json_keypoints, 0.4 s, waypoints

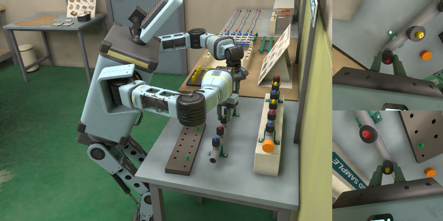R 465 -192 108, 0 0 -100, -85 53 0, 30. L 545 50 107, 1 0 -100, -96 -27 0, 29. Base. Camera 295 -1405 855, -6 87 -49, 100 2 -8
{"right": {"points": [465.3, -191.8, 227.7, 486.3, -205.3, 107.7, 444.0, -178.9, 107.7]}, "left": {"points": [543.9, 50.4, 226.6, 520.8, 43.1, 106.5, 568.4, 56.6, 106.7]}, "base": [0.0, 0.0, 0.000]}

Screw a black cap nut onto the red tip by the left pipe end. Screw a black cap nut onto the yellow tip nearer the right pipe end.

{"right": {"points": [464.0, -191.7, 225.6, 466.3, -212.9, 105.7, 464.0, -171.3, 105.5]}, "left": {"points": [542.5, 49.8, 224.4, 527.5, 62.9, 104.3, 559.8, 36.8, 104.6]}, "base": [0.1, 0.0, 0.000]}
